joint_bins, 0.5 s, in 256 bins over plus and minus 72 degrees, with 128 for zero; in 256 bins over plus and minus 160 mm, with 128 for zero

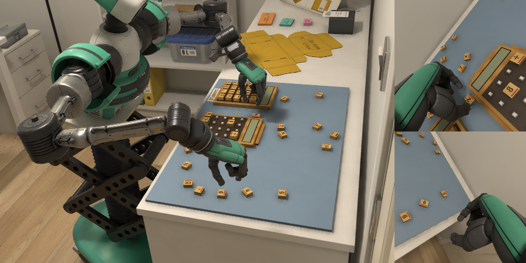R joints 109 82 -86 94 106 -64 -24, 550 -396 152, 1 0 -100, 83 55 1, 15, tips 14 26 125, 15 68 125, 7 44 74, -10 40 66, -21 39 59. L joints 94 54 -79 126 60 -74 54, 491 91 86, -4 1 -100, -94 35 4, 20, tips 14 -23 124, 15 -71 125, 7 -44 74, -10 -40 66, -22 -39 59. Torso joints 156. Base. Camera 803 -1206 844, -31 78 -55, 95 31 -9

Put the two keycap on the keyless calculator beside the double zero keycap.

128 128 128 128 128 128 128 39 128 128 128 128 128 128 128 128 128 128 128 128 128 128 128 123 123 120 128 106 117 161 51 128 128 128 128 128 128 128 128 128 128 128 128 128 128 128 129 128 128 128
